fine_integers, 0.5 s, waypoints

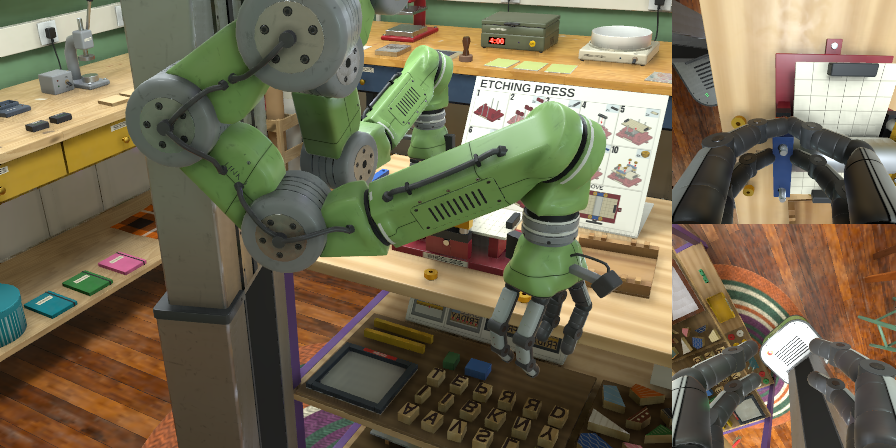R 345 -191 196, 0 0 -100, -65 -76 0, 48, tips 18 -32 146, 18 32 147, -18 32 146, -18 -32 147. L 170 385 127, 5 -2 -100, 34 94 0, 0, tips 19 7 141, 18 -2 139, -18 -15 145, -18 14 145. Base. Camera 278 -943 715, -20 88 -43, 98 20 -4
34474,-19149,19575,29425,-10913,2,4762,1826,-3173,14636,1842,3189,14661,-1842,3185,14648,-1842,-3199,14667,17009,38478,12660,5359,30394,-201,0,1885,719,14140,1842,-211,13934,-1842,-1540,14547,-1842,1359,14483,0,0,0

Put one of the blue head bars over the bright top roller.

34440,-19160,19582,29421,-10911,-1,4806,1826,-3225,14634,1842,3197,14655,-1842,3193,14643,-1842,-3186,14664,17047,38455,12882,5355,30381,-211,1564,1888,1936,14539,1842,-1688,14574,-1842,-1264,14471,-1842,1219,14525,3,-11,1
